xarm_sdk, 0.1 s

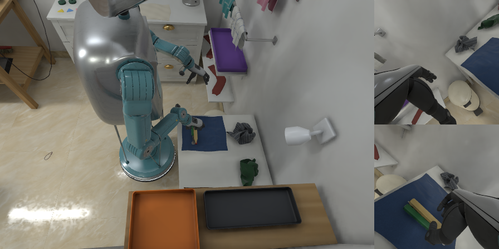R 317 -136 47, 0 0 -100, 98 -20 0, 19, tips 17 23 106, 17 70 108, 7 44 74. L 384 102 193, 0 0 -100, -98 18 0, 96, tips 15 12 123, 21 -106 124, 4 -106 125. Base. Camera 58 -667 1079, 19 48 -86, 97 -24 8
right.set_servo_cartesian([317.4, -136.3, 46.8, -179.8, -0.2, 78.6])
right.set_gripper_position(166)
right.move_thumb(17.0, 23.3, 106.2)
right.move_index(17.0, 70.5, 107.8)
right.move_middle(6.6, 43.7, 74.5)
left.set_servo_cartesian([384.1, 101.5, 193.0, -179.9, -0.2, -100.2])
left.set_gripper_position(850)
left.move_thumb(15.2, 12.0, 123.1)
left.move_index(21.2, -105.6, 124.2)
left.move_middle(4.1, -106.2, 125.3)
base.move(0.0, 0.0, 0.0)

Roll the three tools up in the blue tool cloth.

right.set_servo_cartesian([317.6, -136.1, 46.9, -179.8, -0.2, 78.6])
right.set_gripper_position(170)
right.move_thumb(17.1, 22.9, 106.2)
right.move_index(17.0, 70.5, 107.7)
right.move_middle(6.6, 43.7, 74.6)
left.move_middle(4.1, -106.1, 125.3)
base.move(-1.7, -1.4, -0.2)
